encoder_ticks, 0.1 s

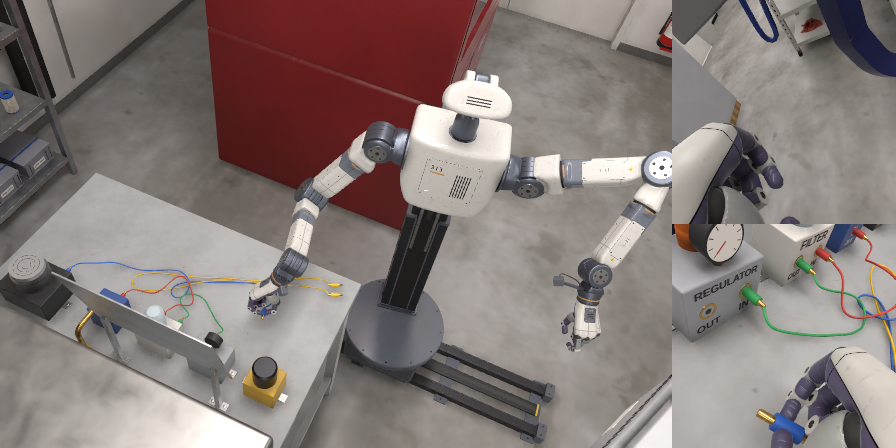R joints 1 33 1 102 6 -84 92, 499 -451 65, 28 19 -94, 18 -97 -14, 0, tips 18 35 105, 18 57 108, 7 45 63, -10 42 56, -22 42 51. L joints -4 120 -32 128 36 -25 96, 417 434 232, 3 -9 -100, -96 -27 0, 14, tips 18 -27 107, 17 -68 108, 7 -44 75, -10 -40 66, -22 -39 60. Torso joints 852. Base. Camera 1370 -162 1681, -62 -8 -78, -24 97 9
2062,2426,2056,3213,2117,1092,3091,0,18,35,105,18,57,108,7,45,63,-10,42,56,-22,42,51,2004,3413,1685,3504,2462,1769,3142,14,18,-27,107,17,-68,108,7,-44,75,-10,-40,66,-22,-39,60,852,0,0,2048

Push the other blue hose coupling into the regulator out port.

2149,2390,2062,3106,2056,1054,3195,0,21,58,90,25,33,89,7,45,63,-11,43,56,-21,41,52,2003,3410,1685,3503,2461,1768,3142,14,18,-27,107,17,-68,108,7,-44,75,-10,-40,65,-21,-39,59,853,0,0,2048
